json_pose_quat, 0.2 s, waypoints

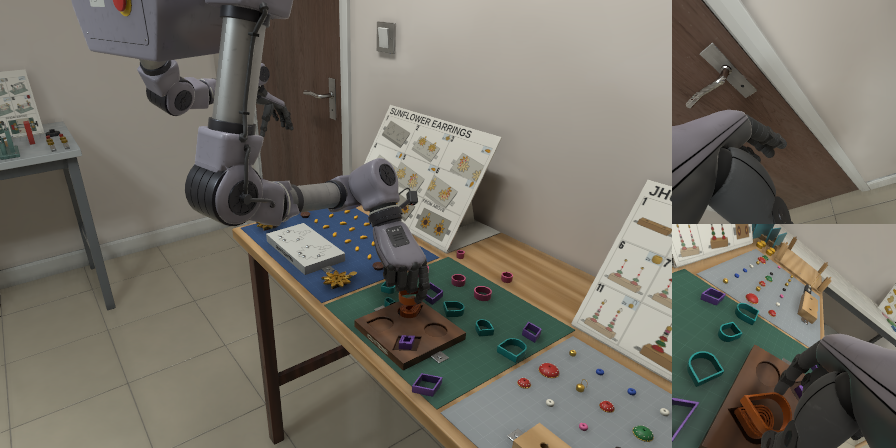R 207 -377 64, 0 0 -100, -38 -92 0, 22, tips 15 21 124, 23 72 125, 5 43 69, -11 41 62, -27 39 56. L 592 425 158, 0 0 -100, -100 0 0, 96, tips 15 12 123, 26 -105 124, 5 -106 125, -16 -106 122, -40 -102 103. Base. Camera -482 -837 614, 66 61 -44, 67 -74 -3
{"right": {"position": [0.207, -0.377, 0.064], "rotation": [0.002, 0.981, -0.196, 0.002], "gripper": 0.022, "thumb": [0.015, 0.021, 0.124], "index": [0.023, 0.072, 0.125], "middle": [0.005, 0.043, 0.069], "ring": [-0.011, 0.041, 0.062], "little": [-0.027, 0.039, 0.056]}, "left": {"position": [0.592, 0.425, 0.158], "rotation": [0.000, -0.707, 0.707, 0.000], "gripper": 0.096, "thumb": [0.015, 0.012, 0.123], "index": [0.026, -0.105, 0.124], "middle": [0.005, -0.106, 0.125], "ring": [-0.016, -0.106, 0.122], "little": [-0.040, -0.102, 0.103]}, "base": [0.000, 0.000, 0.000]}

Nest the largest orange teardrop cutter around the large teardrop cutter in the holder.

{"right": {"position": [0.206, -0.377, 0.054], "rotation": [0.001, 0.981, -0.196, 0.006], "gripper": 0.007, "thumb": [0.015, 0.025, 0.123], "index": [0.023, 0.069, 0.125]}, "left": {"position": [0.593, 0.424, 0.159]}}
